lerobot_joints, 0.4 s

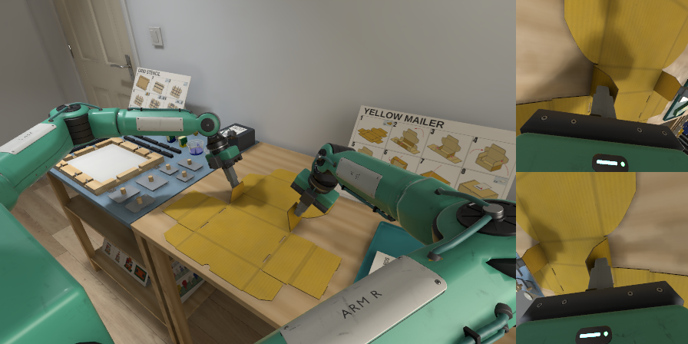R joints 105 33 -114 86 -58 58 -139, 665 -109 57, 1 41 -91, 0 -91 -41, 0. L joints 94 37 -97 86 110 -67 46, 664 123 58, 1 -42 -91, 1 -91 42, 0. Torso joints 477. Base. Camera 118 -372 562, 68 50 -53, 58 -81 -2
{"right_j1.pos": 104.6, "right_j2.pos": 32.8, "right_j3.pos": -113.5, "right_j4.pos": 85.7, "right_j5.pos": -58.4, "right_j6.pos": 58.3, "right_j7.pos": -138.5, "right_grip.pos": 0, "left_j1.pos": 93.8, "left_j2.pos": 37.0, "left_j3.pos": -96.7, "left_j4.pos": 86.1, "left_j5.pos": 110.2, "left_j6.pos": -67.4, "left_j7.pos": 45.7, "left_grip.pos": 0, "t1.pos": 476.7, "forward.pos": 0.0, "left.pos": 0.0, "turn_left.pos": 0.0}

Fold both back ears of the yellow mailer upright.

{"right_j1.pos": 103.8, "right_j2.pos": 25.6, "right_j3.pos": -116.0, "right_j4.pos": 83.6, "right_j5.pos": -61.2, "right_j6.pos": 56.6, "right_j7.pos": -133.3, "right_grip.pos": 0, "left_j1.pos": 93.3, "left_j2.pos": 30.4, "left_j3.pos": -99.3, "left_j4.pos": 84.2, "left_j5.pos": 106.4, "left_j6.pos": -66.5, "left_j7.pos": 50.7, "left_grip.pos": 0, "t1.pos": 477.1, "forward.pos": 0.0, "left.pos": 0.0, "turn_left.pos": 0.0}
